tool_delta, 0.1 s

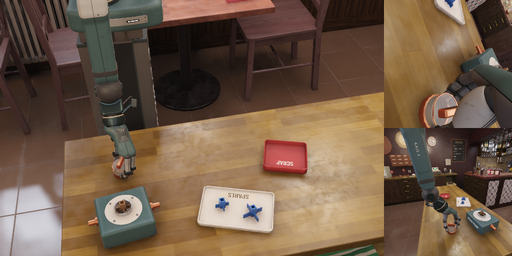R -252 984 944, -28 96 -2, 52 14 -84, 47, tips 15 14 124, 21 78 125, 4 75 125. Camera 1813, -3 66 75, 100 4 0

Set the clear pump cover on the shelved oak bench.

R500500501500500500485t501513498i499493499m500496499
